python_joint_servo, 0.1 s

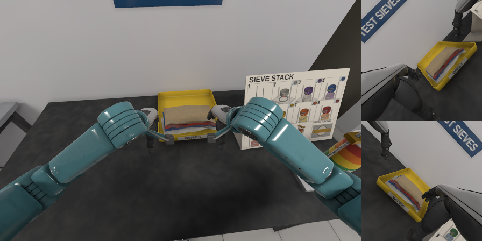R joints 44 29 -45 128 20 -98 48, 471 -116 945, 9 2 -100, 99 14 9, 96, tips 15 -12 123, 22 105 124, 4 106 126. L joints 46 22 -50 128 12 -107 56, 458 91 946, 8 0 -100, -100 2 -8, 96, tips 16 12 123, 21 -105 125, 4 -106 125. Torso joints 299. Base. Head 0 48. Camera 150 0 1352, 67 0 -74, 0 -100 0
right.servo_j([0.771, 0.499, -0.782, 2.231, 0.343, -1.713, 0.836])
right.gripper.move(0.096)
right.move_thumb(0.015, -0.012, 0.123)
right.move_index(0.022, 0.105, 0.124)
right.move_middle(0.004, 0.106, 0.126)
left.servo_j([0.803, 0.383, -0.877, 2.228, 0.210, -1.875, 0.976])
left.gripper.move(0.096)
left.move_thumb(0.016, 0.012, 0.123)
left.move_index(0.021, -0.105, 0.125)
left.move_middle(0.004, -0.106, 0.125)
torso.move(0.299)
base.move(0.000, 0.000, 0.000)
head.move(0.001, 0.839)

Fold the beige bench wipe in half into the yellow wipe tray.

right.servo_j([0.772, 0.492, -0.788, 2.253, 0.336, -1.744, 0.846])
right.move_thumb(0.015, -0.013, 0.123)
right.move_index(0.021, 0.106, 0.125)
left.servo_j([0.798, 0.391, -0.872, 2.251, 0.215, -1.891, 0.977])
left.move_thumb(0.016, 0.013, 0.123)
